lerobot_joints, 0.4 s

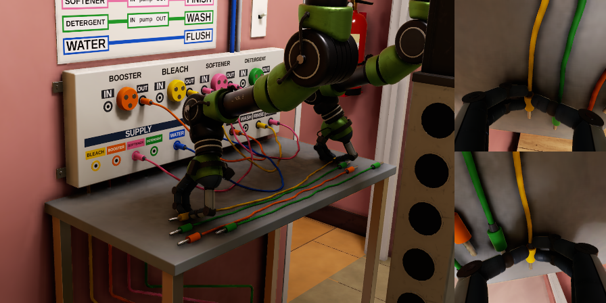R joints 6 -6 75 -20 -100 -1, 345 -324 2, 15 -30 -94, 99 9 12, 4, tips 0 -10 125, 12 10 129, -12 12 131. L joints -5 -8 76 -18 -101 2, 342 273 2, 17 28 -95, -97 20 -12, 4, tips 0 10 125, 12 -11 129, -12 -12 131. Torso joints 816. Base. Camera -532 1157 530, 63 -72 -29, -75 -66 4
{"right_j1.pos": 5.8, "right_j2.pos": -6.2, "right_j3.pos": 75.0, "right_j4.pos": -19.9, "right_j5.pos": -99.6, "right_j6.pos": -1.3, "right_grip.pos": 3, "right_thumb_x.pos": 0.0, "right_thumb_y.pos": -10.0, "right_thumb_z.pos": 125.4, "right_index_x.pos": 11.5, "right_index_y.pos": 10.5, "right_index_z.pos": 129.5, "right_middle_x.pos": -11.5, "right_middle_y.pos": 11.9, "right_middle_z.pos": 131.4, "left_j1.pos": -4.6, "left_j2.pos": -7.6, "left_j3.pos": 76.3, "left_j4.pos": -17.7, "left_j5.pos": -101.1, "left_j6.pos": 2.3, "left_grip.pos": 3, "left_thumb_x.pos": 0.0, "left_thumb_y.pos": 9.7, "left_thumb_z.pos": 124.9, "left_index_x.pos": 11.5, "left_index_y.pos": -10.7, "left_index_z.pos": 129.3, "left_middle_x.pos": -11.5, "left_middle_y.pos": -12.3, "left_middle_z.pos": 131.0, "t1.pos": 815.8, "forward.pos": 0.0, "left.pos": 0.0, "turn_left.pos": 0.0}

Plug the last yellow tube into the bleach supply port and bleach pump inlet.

{"right_j1.pos": 2.8, "right_j2.pos": -10.9, "right_j3.pos": 85.9, "right_j4.pos": -20.0, "right_j5.pos": -102.5, "right_j6.pos": -1.4, "right_grip.pos": 0, "right_thumb_x.pos": 0.0, "right_thumb_y.pos": 3.0, "right_thumb_z.pos": 117.4, "right_index_x.pos": 11.5, "right_index_y.pos": -2.5, "right_index_z.pos": 122.7, "right_middle_x.pos": -11.5, "right_middle_y.pos": -4.1, "right_middle_z.pos": 121.5, "left_j1.pos": -5.3, "left_j2.pos": -9.6, "left_j3.pos": 83.5, "left_j4.pos": -18.2, "left_j5.pos": -106.0, "left_j6.pos": 0.4, "left_grip.pos": 0, "left_thumb_x.pos": 0.0, "left_thumb_y.pos": -2.3, "left_thumb_z.pos": 117.9, "left_index_x.pos": 11.5, "left_index_y.pos": 1.6, "left_index_z.pos": 122.6, "left_middle_x.pos": -11.5, "left_middle_y.pos": 2.6, "left_middle_z.pos": 122.1, "t1.pos": 815.9, "forward.pos": -0.1, "left.pos": 0.0, "turn_left.pos": 0.0}
